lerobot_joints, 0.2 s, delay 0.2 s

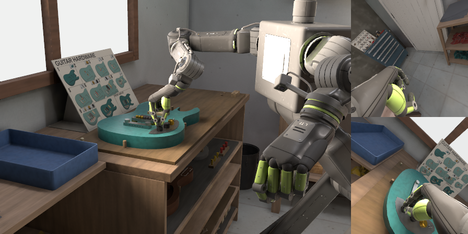R joints 86 38 -100 126 49 -103 123, 423 -160 90, 1 0 -100, 81 -59 0, 0, tips 15 41 124, 24 51 126, 6 49 124, -10 41 61, -22 40 55. L joints 129 108 -112 106 69 -74 22, 362 578 185, 0 0 -100, -92 -39 0, 11, tips 17 -28 106, 17 -65 108, 7 -44 74, -10 -40 66, -21 -39 59. Torso joints 373. Base. Camera 652 1092 496, -21 -93 -29, -98 22 1
{"right_j1.pos": 86.0, "right_j2.pos": 38.5, "right_j3.pos": -99.9, "right_j4.pos": 125.6, "right_j5.pos": 49.2, "right_j6.pos": -102.7, "right_j7.pos": 123.3, "right_grip.pos": 0, "right_thumb_x.pos": 15.4, "right_thumb_y.pos": 41.1, "right_thumb_z.pos": 124.3, "right_index_x.pos": 24.0, "right_index_y.pos": 51.0, "right_index_z.pos": 125.7, "right_middle_x.pos": 6.4, "right_middle_y.pos": 48.8, "right_middle_z.pos": 124.5, "right_ring_x.pos": -10.1, "right_ring_y.pos": 40.7, "right_ring_z.pos": 61.3, "right_little_x.pos": -21.5, "right_little_y.pos": 39.6, "right_little_z.pos": 55.5, "left_j1.pos": 129.4, "left_j2.pos": 108.2, "left_j3.pos": -112.3, "left_j4.pos": 106.4, "left_j5.pos": 69.1, "left_j6.pos": -73.7, "left_j7.pos": 22.0, "left_grip.pos": 12, "left_thumb_x.pos": 17.4, "left_thumb_y.pos": -28.0, "left_thumb_z.pos": 106.2, "left_index_x.pos": 17.3, "left_index_y.pos": -65.5, "left_index_z.pos": 108.3, "left_middle_x.pos": 6.6, "left_middle_y.pos": -43.6, "left_middle_z.pos": 74.1, "left_ring_x.pos": -9.7, "left_ring_y.pos": -39.9, "left_ring_z.pos": 66.1, "left_little_x.pos": -21.1, "left_little_y.pos": -39.4, "left_little_z.pos": 59.2, "t1.pos": 373.0, "forward.pos": 0.0, "left.pos": 0.0, "turn_left.pos": 0.0}

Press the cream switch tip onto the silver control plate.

{"right_j1.pos": 89.5, "right_j2.pos": 39.0, "right_j3.pos": -96.1, "right_j4.pos": 117.6, "right_j5.pos": 52.8, "right_j6.pos": -100.0, "right_j7.pos": 113.7, "right_grip.pos": 22, "right_thumb_x.pos": 15.5, "right_thumb_y.pos": 28.5, "right_thumb_z.pos": 124.9, "right_index_x.pos": 23.4, "right_index_y.pos": 65.5, "right_index_z.pos": 125.0, "right_middle_x.pos": 6.3, "right_middle_y.pos": 65.5, "right_middle_z.pos": 124.9, "right_ring_x.pos": -10.1, "right_ring_y.pos": 40.7, "right_ring_z.pos": 65.0, "right_little_x.pos": -21.2, "right_little_y.pos": 39.5, "right_little_z.pos": 59.0, "left_j1.pos": 129.4, "left_j2.pos": 108.2, "left_j3.pos": -112.3, "left_j4.pos": 106.3, "left_j5.pos": 69.1, "left_j6.pos": -73.7, "left_j7.pos": 22.0, "left_grip.pos": 12, "left_thumb_x.pos": 17.2, "left_thumb_y.pos": -28.0, "left_thumb_z.pos": 106.2, "left_index_x.pos": 17.2, "left_index_y.pos": -65.2, "left_index_z.pos": 108.3, "left_middle_x.pos": 6.5, "left_middle_y.pos": -43.6, "left_middle_z.pos": 73.7, "left_ring_x.pos": -9.7, "left_ring_y.pos": -39.9, "left_ring_z.pos": 66.1, "left_little_x.pos": -21.7, "left_little_y.pos": -39.5, "left_little_z.pos": 58.8, "t1.pos": 373.1, "forward.pos": 0.0, "left.pos": -0.1, "turn_left.pos": 0.0}
